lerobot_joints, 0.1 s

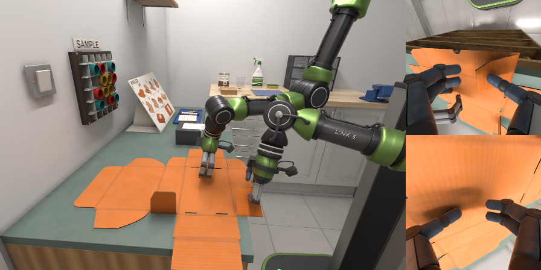R joints -20 10 80 -19 -86 -68, 538 -46 834, 17 40 -90, -7 91 40, 38, tips 0 -28 128, 12 28 130, -12 28 130. L joints -28 -10 107 -21 -93 -70, 399 50 863, 13 -39 -91, 19 91 -36, 41, tips 0 31 130, 12 -28 130, -12 -28 130. Torso joints 721. Base. Camera 547 569 1240, -1 -93 -38, -100 -1 3
{"right_j1.pos": -19.7, "right_j2.pos": 9.7, "right_j3.pos": 80.5, "right_j4.pos": -18.7, "right_j5.pos": -86.2, "right_j6.pos": -67.9, "right_grip.pos": 30, "right_thumb_x.pos": 0.0, "right_thumb_y.pos": -27.7, "right_thumb_z.pos": 128.3, "right_index_x.pos": 11.5, "right_index_y.pos": 27.5, "right_index_z.pos": 130.5, "right_middle_x.pos": -11.5, "right_middle_y.pos": 27.5, "right_middle_z.pos": 130.5, "left_j1.pos": -28.0, "left_j2.pos": -10.1, "left_j3.pos": 107.2, "left_j4.pos": -20.9, "left_j5.pos": -93.4, "left_j6.pos": -69.8, "left_grip.pos": 33, "left_thumb_x.pos": 0.0, "left_thumb_y.pos": 30.6, "left_thumb_z.pos": 129.9, "left_index_x.pos": 11.5, "left_index_y.pos": -27.5, "left_index_z.pos": 130.4, "left_middle_x.pos": -11.5, "left_middle_y.pos": -27.5, "left_middle_z.pos": 130.4, "t1.pos": 720.5, "forward.pos": 0.0, "left.pos": 0.0, "turn_left.pos": 0.0}

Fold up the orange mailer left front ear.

{"right_j1.pos": -19.1, "right_j2.pos": 9.7, "right_j3.pos": 78.6, "right_j4.pos": -17.5, "right_j5.pos": -84.2, "right_j6.pos": -68.1, "right_grip.pos": 46, "right_thumb_x.pos": 0.0, "right_thumb_y.pos": -48.3, "right_thumb_z.pos": 135.1, "right_index_x.pos": 11.5, "right_index_y.pos": 27.6, "right_index_z.pos": 130.4, "right_middle_x.pos": -11.5, "right_middle_y.pos": 27.6, "right_middle_z.pos": 130.4, "left_j1.pos": -34.0, "left_j2.pos": -8.0, "left_j3.pos": 101.4, "left_j4.pos": -26.8, "left_j5.pos": -92.6, "left_j6.pos": -66.8, "left_grip.pos": 32, "left_thumb_x.pos": 0.0, "left_thumb_y.pos": 29.4, "left_thumb_z.pos": 129.8, "left_index_x.pos": 11.5, "left_index_y.pos": -27.8, "left_index_z.pos": 130.5, "left_middle_x.pos": -11.5, "left_middle_y.pos": -27.8, "left_middle_z.pos": 130.5, "t1.pos": 719.5, "forward.pos": 0.1, "left.pos": 0.0, "turn_left.pos": 0.0}
